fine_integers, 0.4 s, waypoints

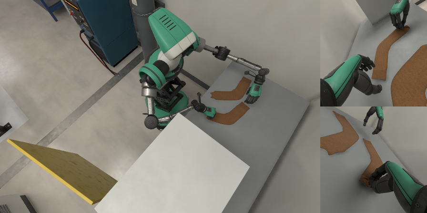R 512 -53 831, 14 9 -99, 82 54 16, 0, tips 16 44 122, 22 55 126, 5 53 126, -13 47 122, -28 49 109. L 658 215 889, 1 -4 -100, -37 93 -4, 60, tips 15 -9 124, 21 -84 125, 4 -84 125, -13 -85 122, -28 -87 110. Base. Camera 539 -602 1993, -30 28 -91, 76 65 -5
51174,-5295,83134,14486,26890,2174,0,1637,4413,12230,2219,5541,12618,505,5300,12567,-1285,4703,12200,-2768,4869,10937,65789,21511,88921,5873,-30854,561,6002,1498,-936,12434,2107,-8428,12534,386,-8447,12523,-1262,-8505,12168,-2808,-8745,10953,0,0,0

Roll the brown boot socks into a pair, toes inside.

51175,-5342,83138,14596,26884,2108,0,2130,8008,9903,1912,2947,11303,543,3900,11831,-1285,4761,12201,-2767,4933,10938,67709,18835,84480,4522,-31079,212,6032,1504,-911,12434,2103,-8446,12534,389,-8497,12525,-1258,-8550,12167,-2800,-8743,10953,39,-42,3
